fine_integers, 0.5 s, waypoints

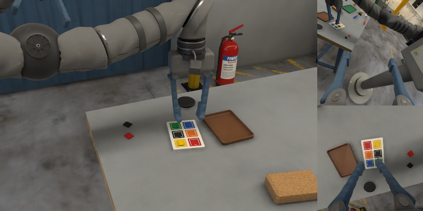R 722 -229 47, -3 -12 -99, -98 22 0, 40. L 436 135 220, -15 -90 -41, -92 -3 40, 124. Camera 398 -817 516, 32 77 -56, 93 -38 0
72176,-22925,4670,19042,-23699,1164,4013,43577,13499,22022,16399,-12256,6103,12400

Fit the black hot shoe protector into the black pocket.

68984,-21265,6183,25457,-17531,749,4013,43576,13491,22023,16400,-12257,6103,12400
